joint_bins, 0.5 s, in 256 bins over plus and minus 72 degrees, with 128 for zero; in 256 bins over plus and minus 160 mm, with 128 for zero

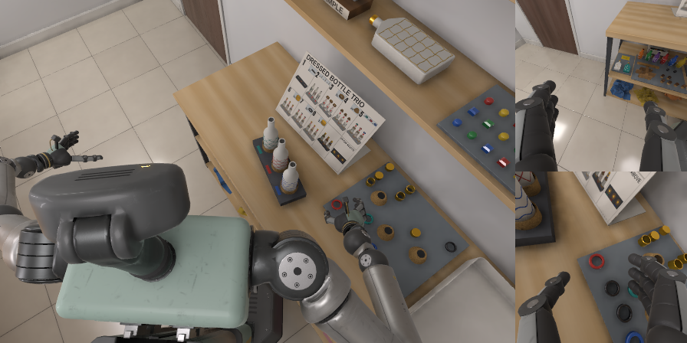R joints -66 44 28 129 -15 -27 126, 334 -444 109, 66 -5 -75, 22 -94 25, 89, tips 0 -57 146, 23 48 147, 0 49 147, -23 50 147. L joints 19 57 -14 43 -58 28 101, 564 577 92, 69 -46 -56, -58 -81 -6, 126, tips 0 76 145, 23 -74 146, 0 -73 147, -23 -74 147. Torso joints 824. Base. Camera -25 -183 1155, 43 5 -90, 5 -100 -3

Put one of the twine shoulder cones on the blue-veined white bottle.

141 147 163 101 45 141 135 152 128 131 128 128 127 128 128 125 128 128 125 128 128 128 128 128 128 128 128 255 128 128 128 128 128 128 128 128 128 128 128 128 129 128 128 128
